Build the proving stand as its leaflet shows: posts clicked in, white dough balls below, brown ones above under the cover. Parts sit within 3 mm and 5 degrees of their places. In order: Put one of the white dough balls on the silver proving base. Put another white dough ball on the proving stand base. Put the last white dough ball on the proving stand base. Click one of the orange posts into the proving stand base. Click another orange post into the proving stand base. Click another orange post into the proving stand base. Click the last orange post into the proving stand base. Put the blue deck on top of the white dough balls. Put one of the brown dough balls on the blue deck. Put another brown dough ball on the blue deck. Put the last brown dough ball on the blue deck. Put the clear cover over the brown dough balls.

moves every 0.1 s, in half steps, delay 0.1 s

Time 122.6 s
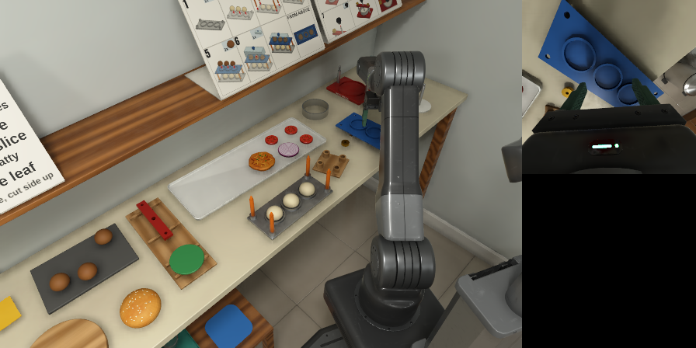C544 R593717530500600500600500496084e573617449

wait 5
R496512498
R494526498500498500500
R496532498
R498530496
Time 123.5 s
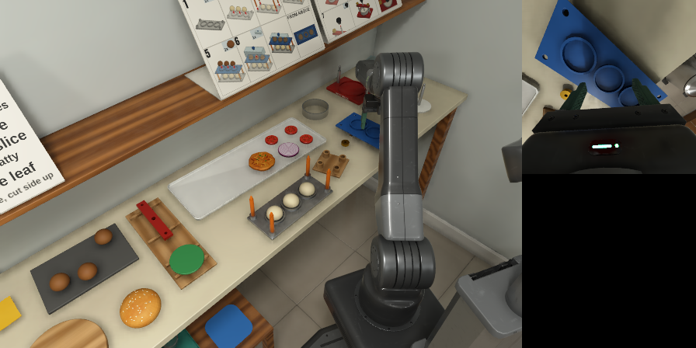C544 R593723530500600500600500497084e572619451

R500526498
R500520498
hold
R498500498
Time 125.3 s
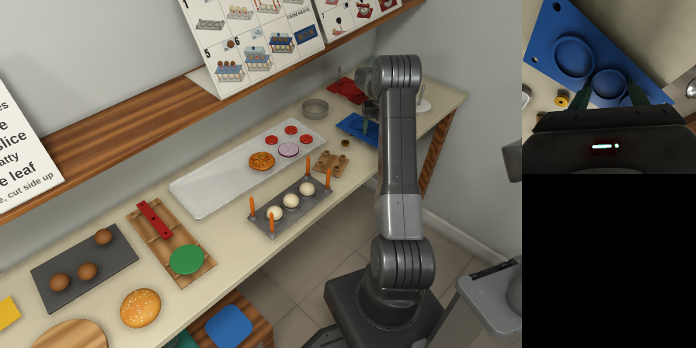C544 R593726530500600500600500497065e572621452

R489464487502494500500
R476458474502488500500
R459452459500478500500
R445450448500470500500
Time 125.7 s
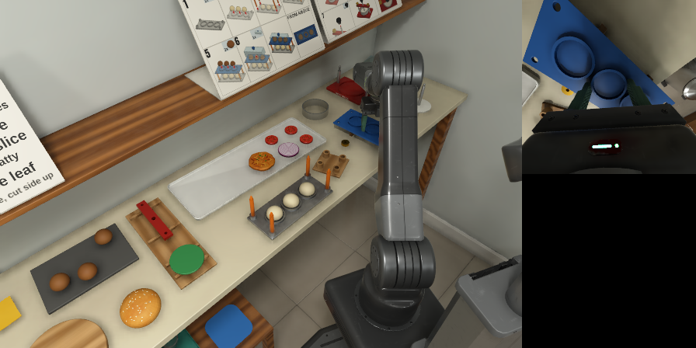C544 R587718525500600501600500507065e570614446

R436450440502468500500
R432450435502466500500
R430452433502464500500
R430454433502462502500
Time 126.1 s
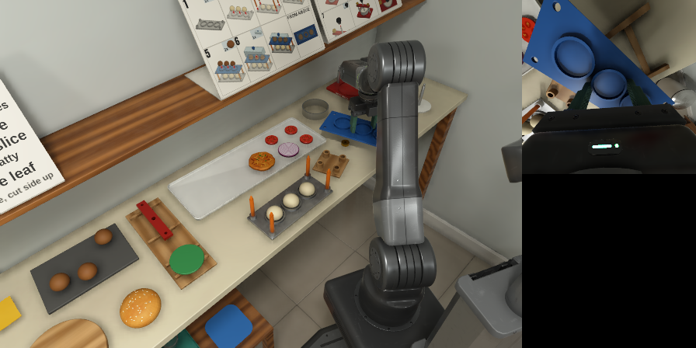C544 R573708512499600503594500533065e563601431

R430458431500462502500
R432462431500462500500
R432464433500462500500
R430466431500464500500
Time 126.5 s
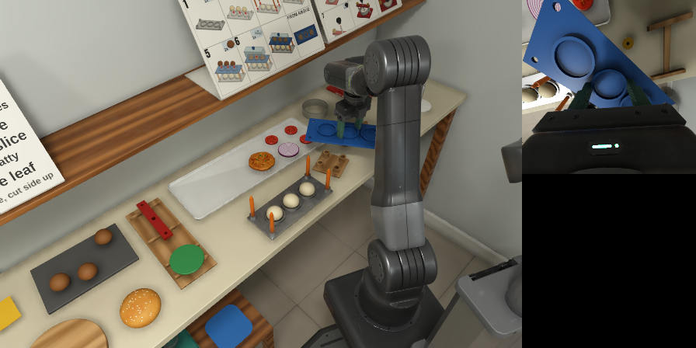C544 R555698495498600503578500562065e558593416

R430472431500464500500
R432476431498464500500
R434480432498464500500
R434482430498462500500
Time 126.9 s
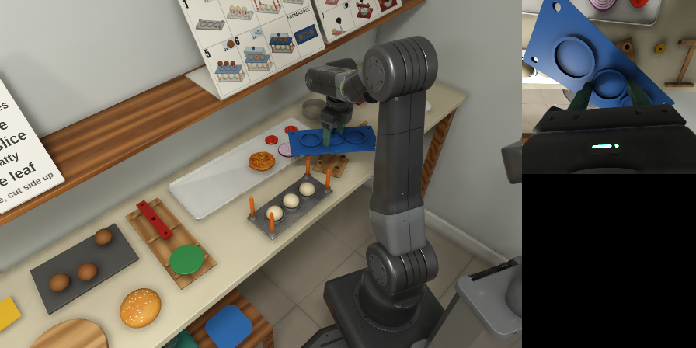C544 R542694482498600502561500579065e556588402

R432486429500462500500
R432490429500464500500
R434492430498464500500
R436496432498464500500
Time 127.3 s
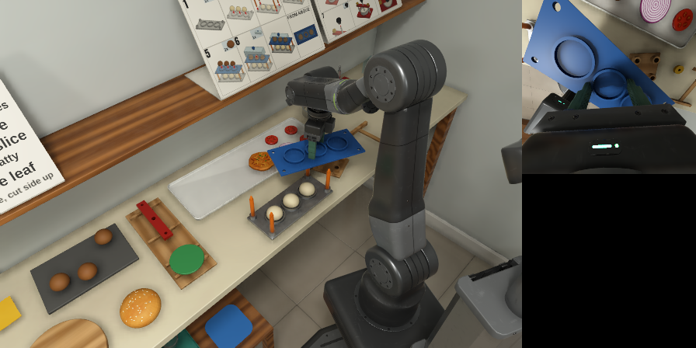C544 R527692466499600501535500594065e554585391

R438502436498464500500
R442508438498468500500
R451516449500474500500
R463524459500478500500
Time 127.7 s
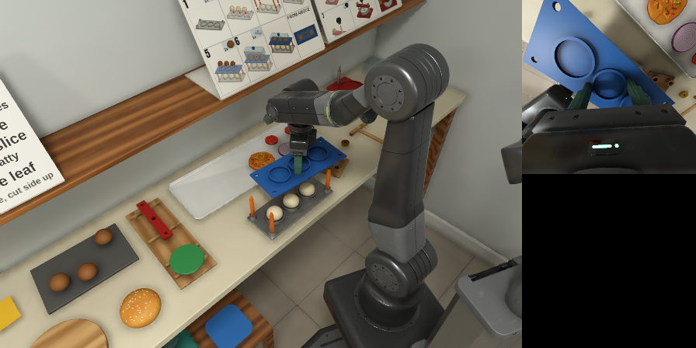C544 R514694453499600501511500599065e553584386

R478528474500486500500
R489528489500494500500
R496518496
R500508498
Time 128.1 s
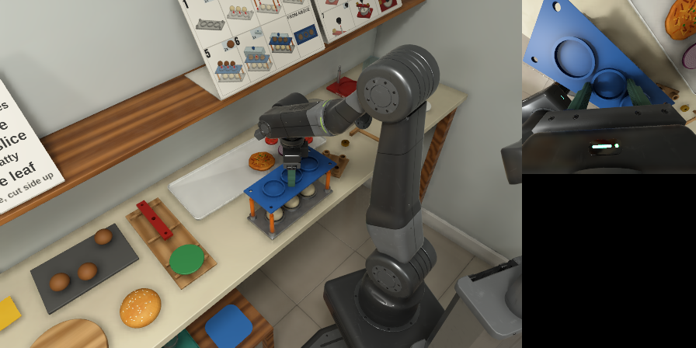C544 R510700450500600500504500600065e550585387

R502502498
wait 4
R502498500
hold
R502498500
R502498500
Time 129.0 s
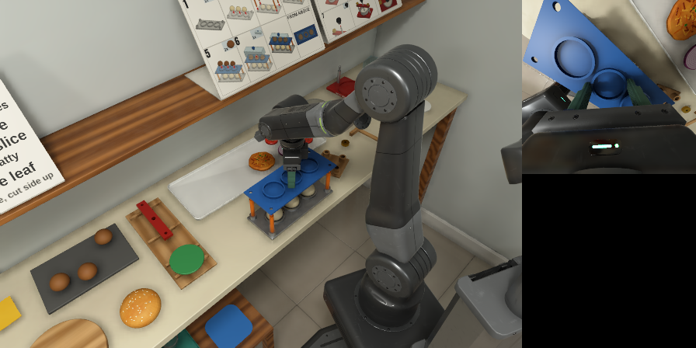C544 R511701450500600500505500600065e550585388

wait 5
R502506500
R500514498
R500516498
R502514500
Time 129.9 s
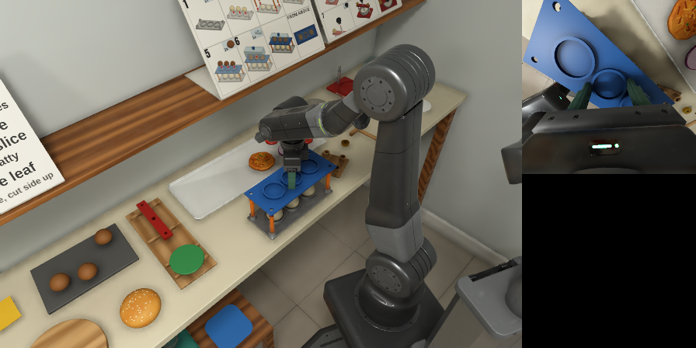C544 R511703450500600500505500600065e548586389

R502514500
R500514498
R502512498
R502508498
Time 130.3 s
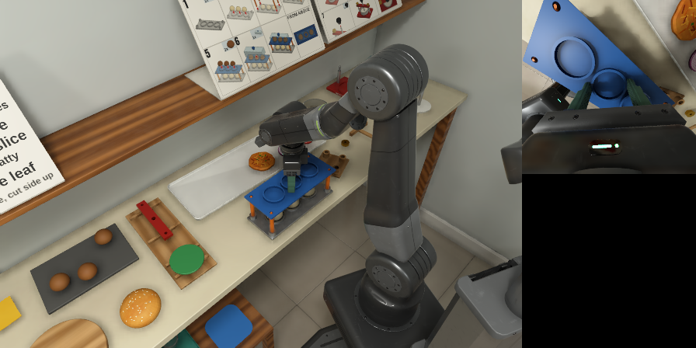C544 R511707450500600500505500600065e547586391

hold
R502502500
hold
hold
R502498500500500500500
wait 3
R500500498500500500513
hold
hold
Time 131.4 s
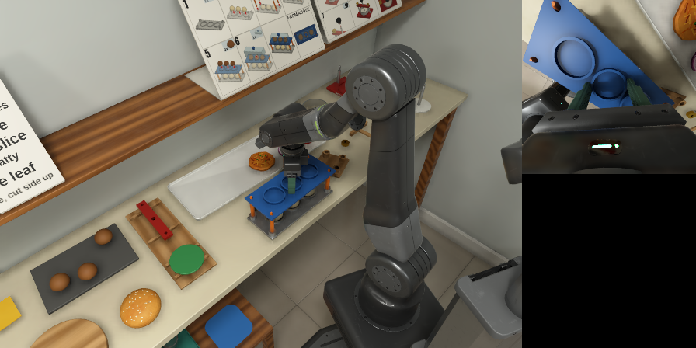C544 R511707450500600500504500600065e546586391

hold
hold
R502498500
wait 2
R500488498
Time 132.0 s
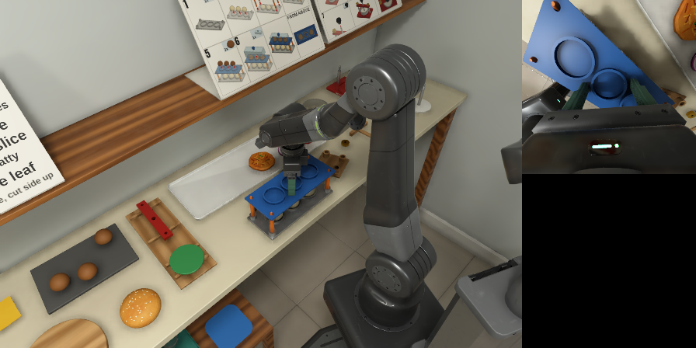C544 R511707450500600500504500600078e546586391

R500476498
R496466496
R488460493500500500483
R469464486500500502500
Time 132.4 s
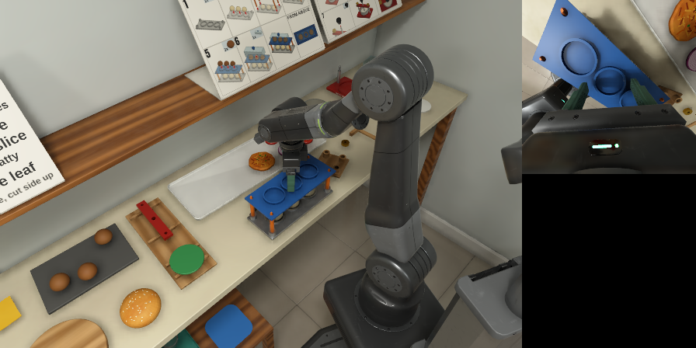C544 R509700449499600500504500600078e549585387

R448474475500502506500
R428486465501502508500
R412494460501502508500
R405500456499504508500
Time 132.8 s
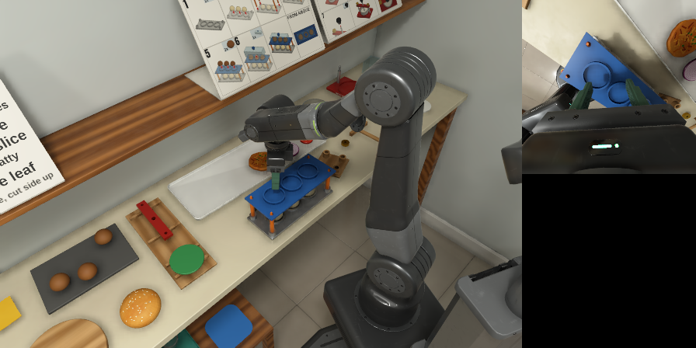C544 R491697441494600501506499600061e547585384

R401502455499504510500
R401506455499504512500
R399506453499502512500
R399508453501502510500
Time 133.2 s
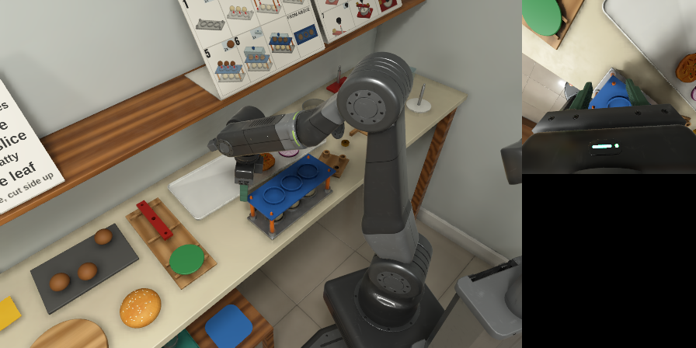C544 R471698432488599501509500600061e538587384

R401510455501504510500
R401510455499504512500
R401508455499502512500
R401510455501502510500
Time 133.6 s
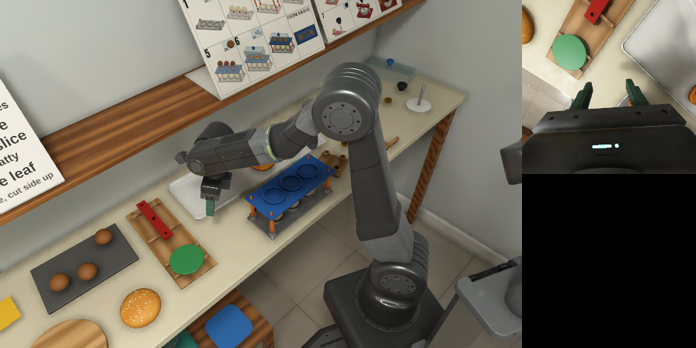C544 R446700421480598502511500599061e527591382

R401512455501504510500
R401512457501504512500
R401510457501504512500
R401512457501504510500
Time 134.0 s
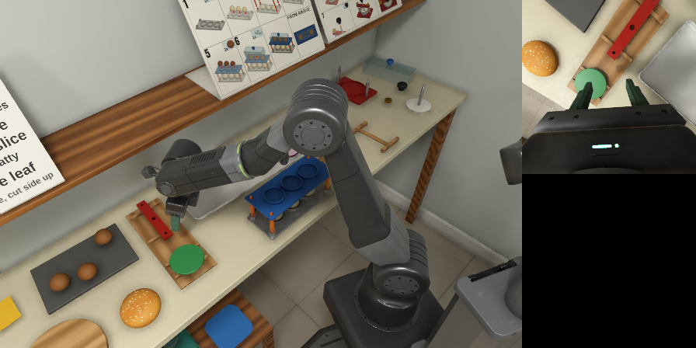C544 R426703412474596504514499599061e514597379

R401514457501502510500
R401514457501502510500
R403514458501502510500
R403516458501504510500
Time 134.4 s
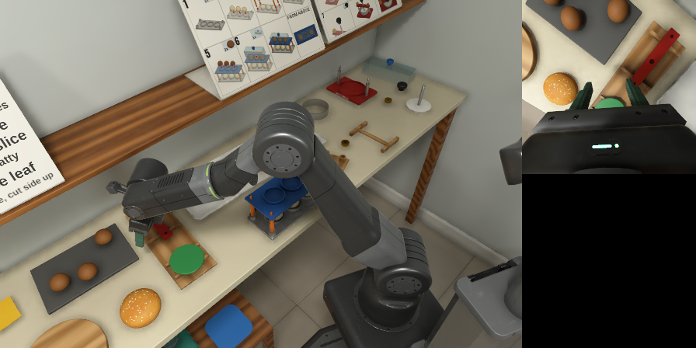C544 R404706403468595506516499599061e501606375

R400518459501504512500
R402520460501502512500
R408522464501502510500
R420526471501502508500
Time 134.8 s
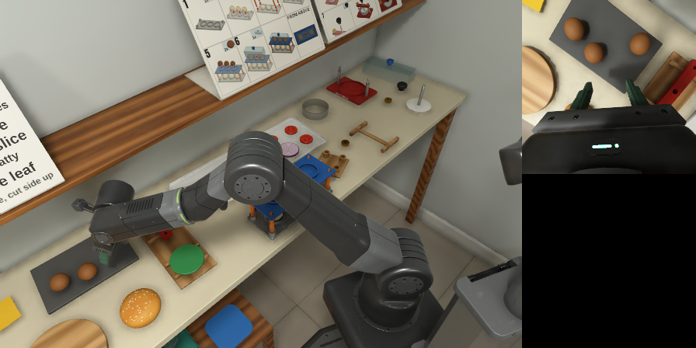C544 R382711394462592508518499598061e487618371

R433530478500502506500
R455530489
R472526496500500504500
R486516499
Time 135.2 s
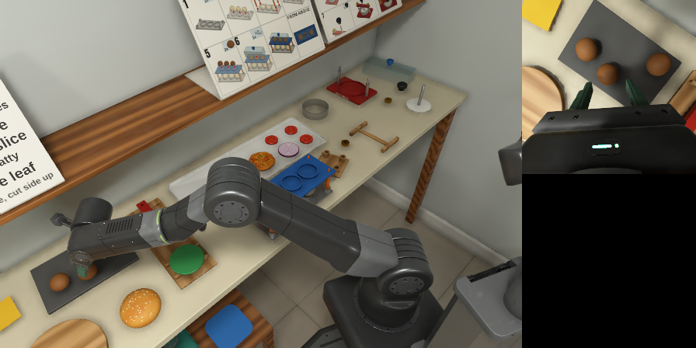C544 R371717390459591508519500598061e479629369

R496506502
R502502502
hold
R502498500
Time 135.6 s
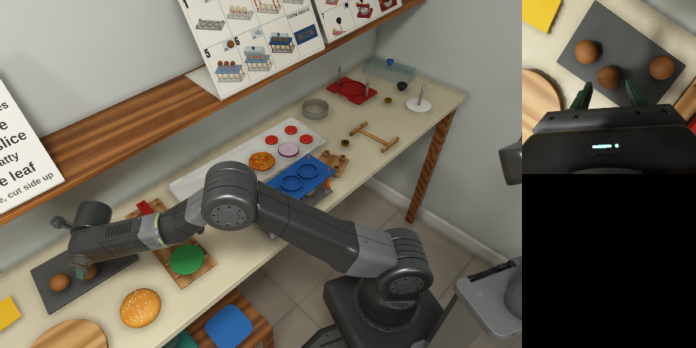C544 R370719391459591508519500598061e478630369

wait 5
R494510500
R484522501
R482530503
R486530503
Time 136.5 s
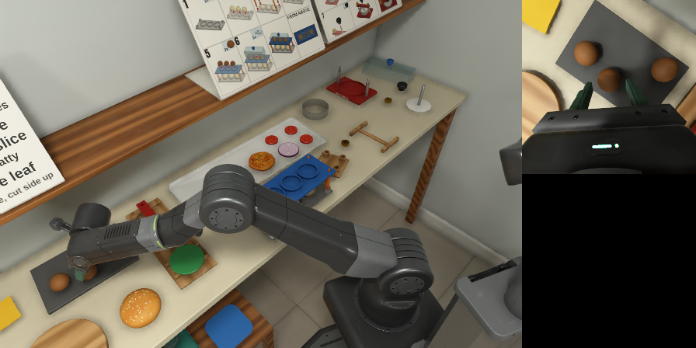C544 R367723391459591508519500598061e475634369

R490524503
R494518504
R498510502
hold
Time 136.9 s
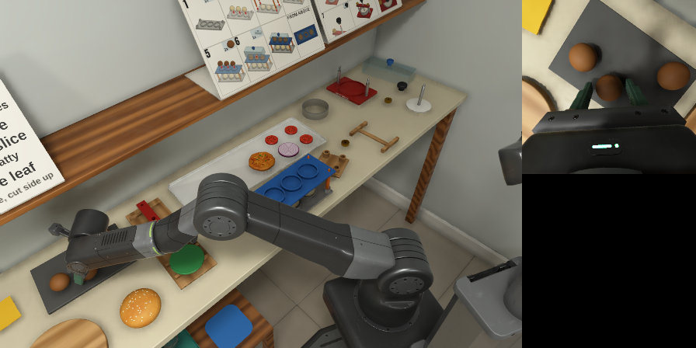C544 R365728392459591508519500598061e473638370

hold
R502498498502502500476
hold
R502498500500500500500
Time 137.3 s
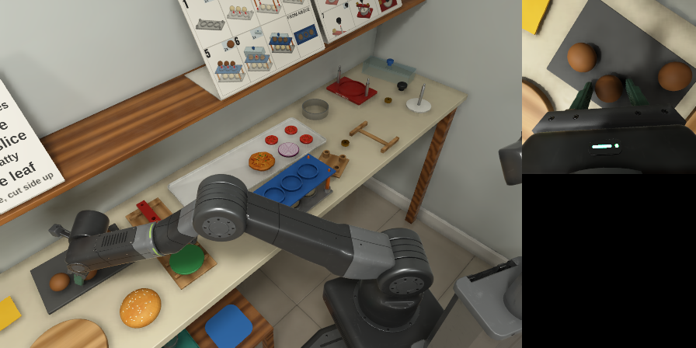C544 R365728391459591509520499598061e473639369

hold
hold
hold
hold
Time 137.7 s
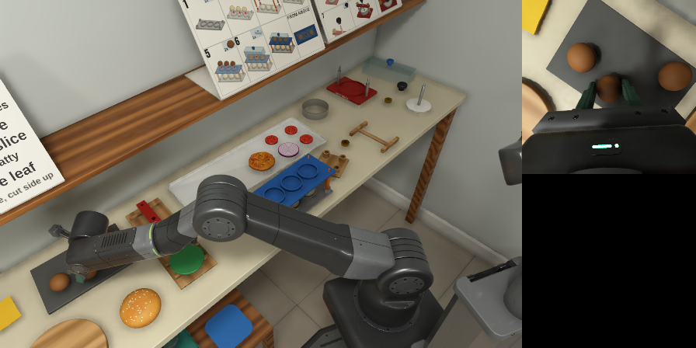C544 R365728391459591509520500598043e473639370

hold
hold
hold
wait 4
R504486500
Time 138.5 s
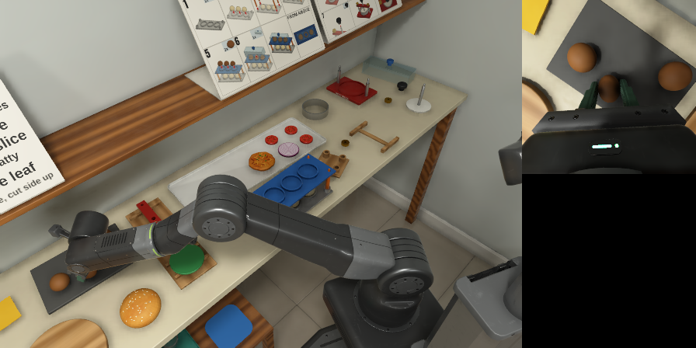C544 R365728392459591509520500598040e473639370

R506476500
R516470505
R531472512500502500500
R553470523
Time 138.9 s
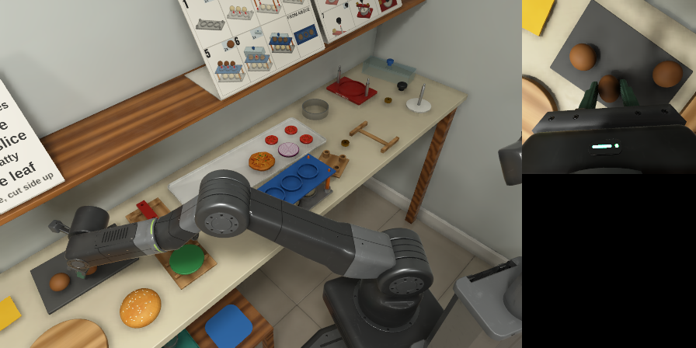C544 R368722393459591509520500598040e476633370

R572472531500502500500
R586470538500504500500
R592472540500506500500
R595472542
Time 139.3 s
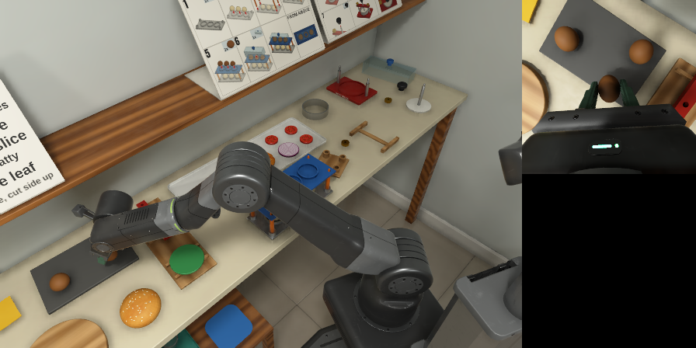C544 R386716401459590510523500597040e488617374

R597474542500504500500
R597474544500506498500
R597474542500506498500
R597476542
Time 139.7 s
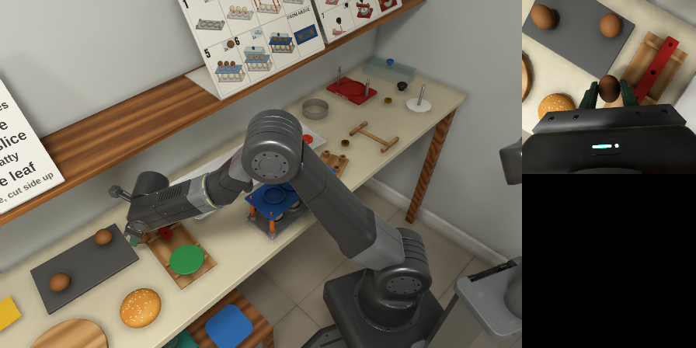C544 R410710412459590512527500596040e503604378

R597476542500504500500
R597476542500506500500
R597476544
R597476544500504498500
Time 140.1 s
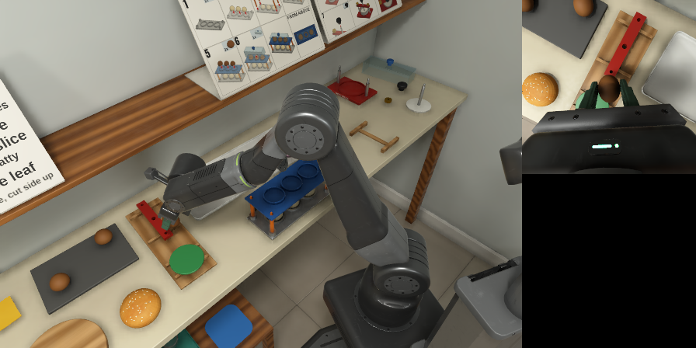C544 R429706420459590513530500596040e518595381

R597476544500506498500
R597476542500506498500
R597478542500506500500
R597478544
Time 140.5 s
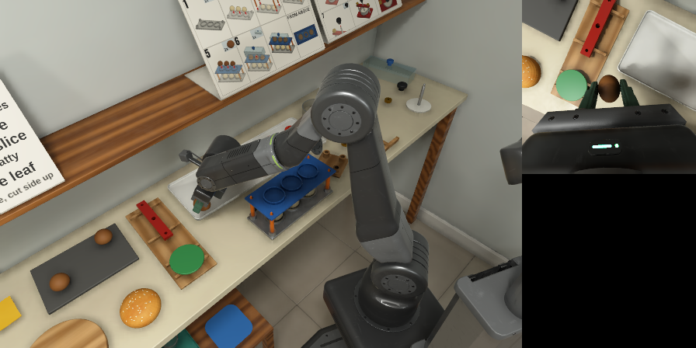C544 R453700431460590514534500594040e533588382

R597478544500504498500
R597478544500506498500
R597480544500506500500
R599480543
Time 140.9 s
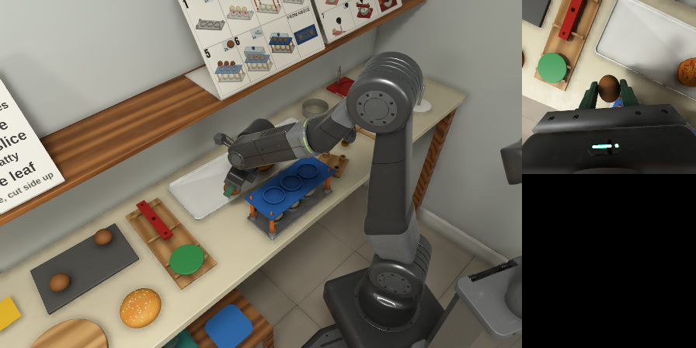C544 R475696441460590515537500593040e547585381

R599482543500504498500
R597482544502506498500
R597484546502506498500
R597486546500506498500
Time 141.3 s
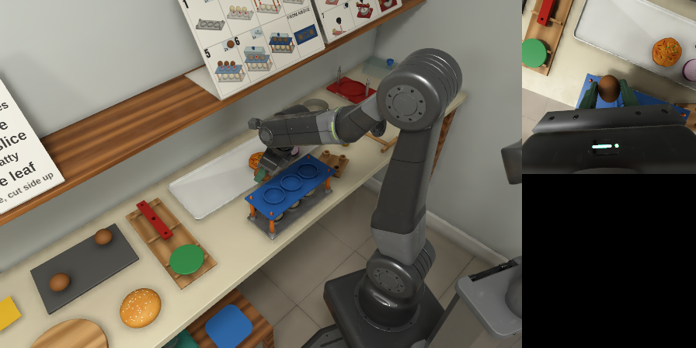C544 R496692451461590518540500591040e558583378

R597488544
R593494542500504500500
R586500540500506500500
R570508533
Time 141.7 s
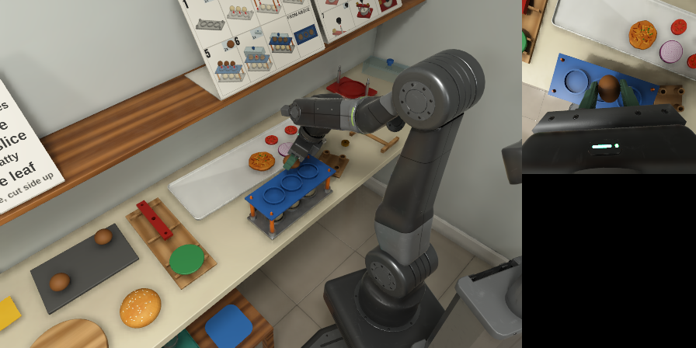C544 R514691458461590518543500590040e563582378

R554518526500502498500
R535524518
R517526509
R506520502
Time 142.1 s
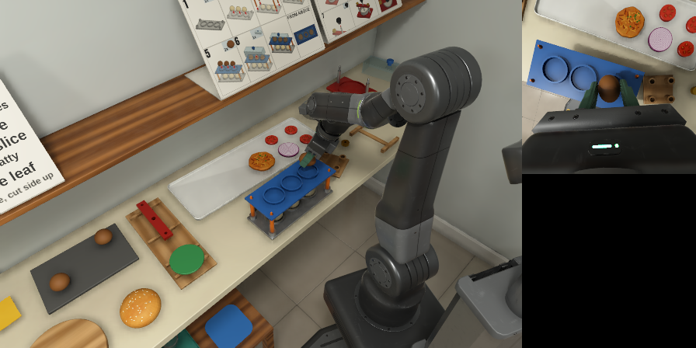C544 R523697462462591519544500590040e562583382

R502510500
hold
hold
hold
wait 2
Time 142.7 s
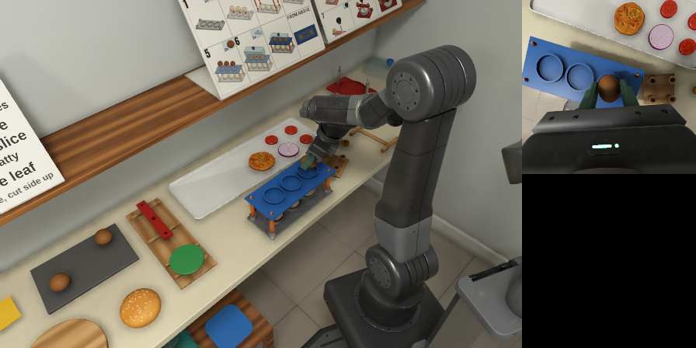C544 R523698463462591519544500590040e561583383

R498500498
hold
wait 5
R502508500
R504518500
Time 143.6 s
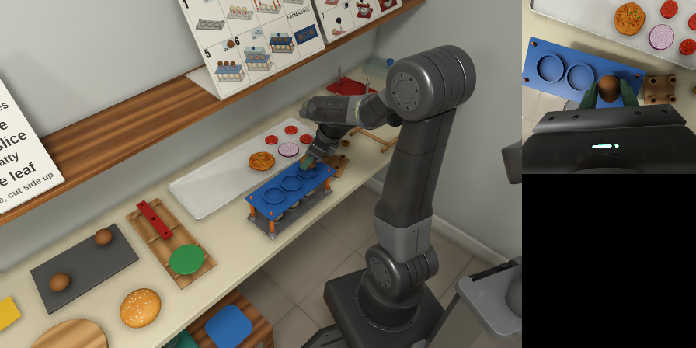C544 R522698462462591519544500590040e561583384

R504520500
R502518500
R502516500
R500514498
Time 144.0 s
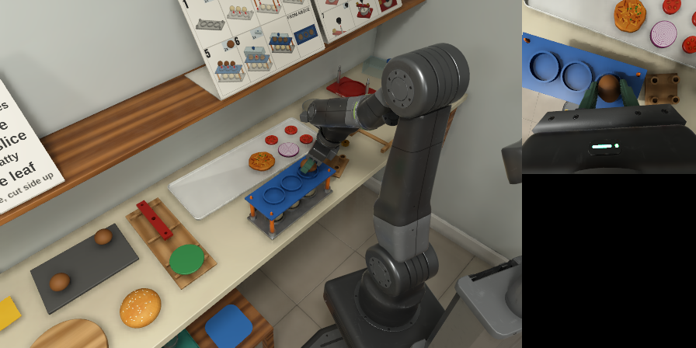C544 R523703463462591519544500590040e560584387

hold
hold
hold
R502500500500500500519
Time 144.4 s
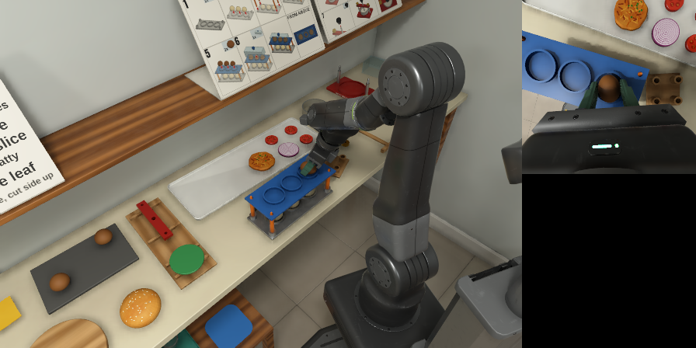C544 R523704463462591519544500590040e559584388

hold
hold
R500498498
hold
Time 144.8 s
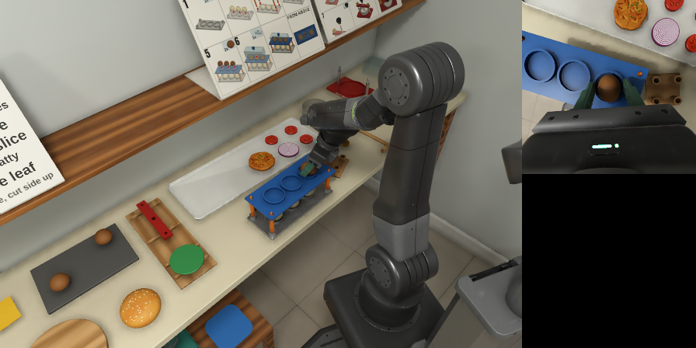C544 R523704463462591519544500590059e559584388

hold
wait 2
R504488496
R508476495
R511466489
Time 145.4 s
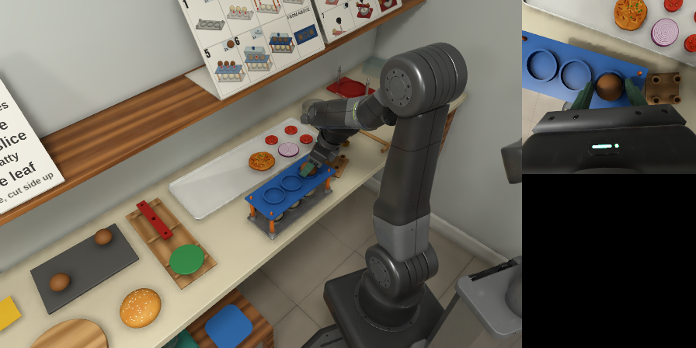C544 R524702462462591519544500590059e561583385

R507460484500500500503
R487466477500500502500
R462476469500498502500
R436484462500496502500
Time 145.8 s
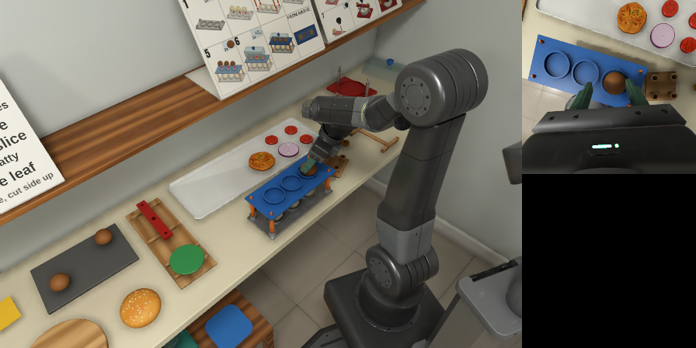C544 R521694457461590519544500590062e564582377

R419492457502496502500
R409498452502496502500
R403500450502494504500
R401504449500494504500
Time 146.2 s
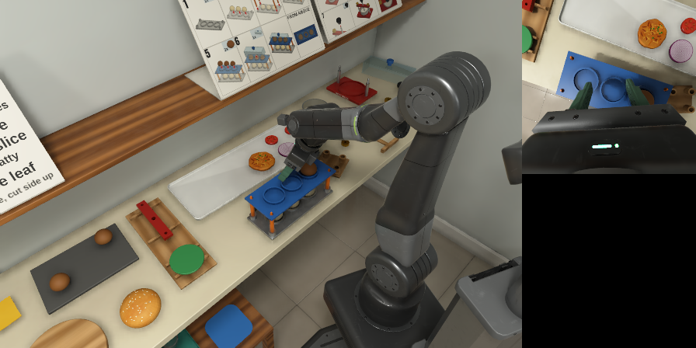C544 R501694447459590519540499591062e563582375

R399506451500496504500
R399506451502496504500
R401506451502494506500
R401508451
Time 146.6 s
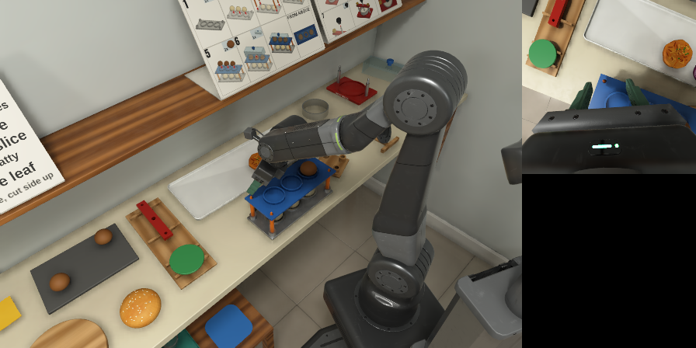C544 R479695436457588518537499593062e555583377

R399508453500496504500
R399510453500494504500
R399510453500494504500
R401510453502494504500
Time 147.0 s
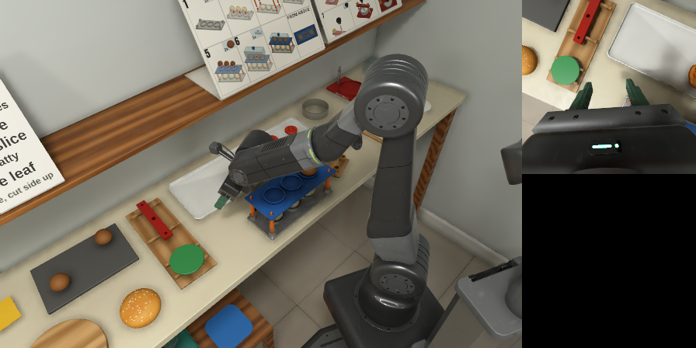C544 R453697424454587517534500594062e542585378

R401510453502496504500
R401510453500496504500
R401510453500494506500
R401510453
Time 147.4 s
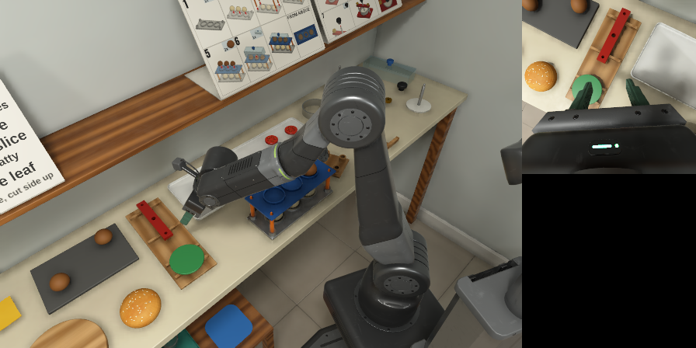C544 R434700415452586516531500595062e527590377

R401512455502496504500
R401512455502494504500
R403512456500494504500
R403512456500496504500
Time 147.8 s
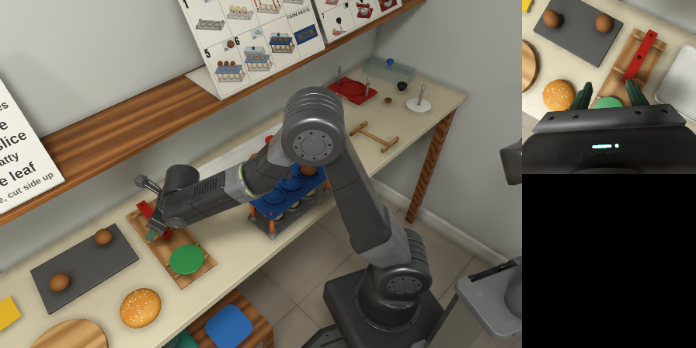C544 R411702405450585515527500596062e512598374

R401512455500496504500
R401512455500496504500
R403514456502494504500
R403516456502494504500
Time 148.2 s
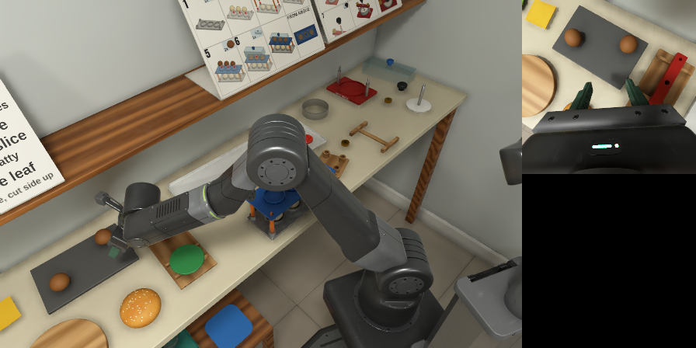C544 R389706395447584513524500597062e497609370

R403516458500496504500
R404518462500496506500
R408522462
R418526471500496504500
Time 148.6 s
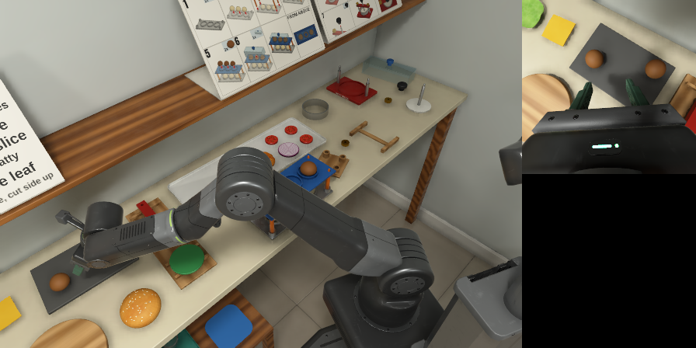C544 R367711386445583512522500598062e483624366

R431528477
R451526489
R470522496
R486514501
